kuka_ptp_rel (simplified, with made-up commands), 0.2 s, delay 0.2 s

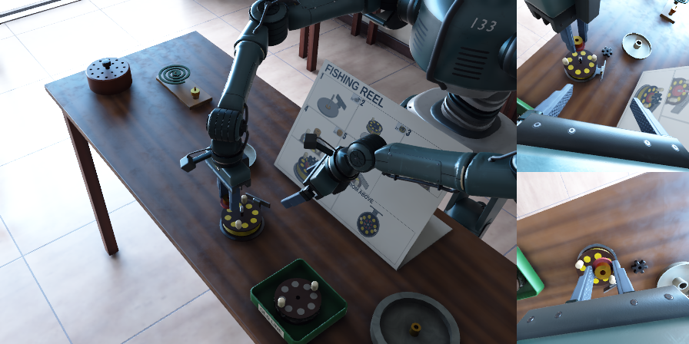R joints 84 20 -101 59 -89 75 -137, 584 -147 84, 1 0 -100, -6 -100 0, 34. L joints 89 25 -110 103 -108 31 -162, 459 -52 123, 23 -60 -77, -93 -36 1, 104. Torso joints 447. Base. Camera 1029 544 949, -44 -58 -69, -80 60 0

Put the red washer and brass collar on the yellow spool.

R: PTP_REL {A1 0.08, A2 0.35, A3 -0.28, A4 3.12, A5 -0.59, A6 -0.26, A7 2.85}
R: GRIP(0.0)
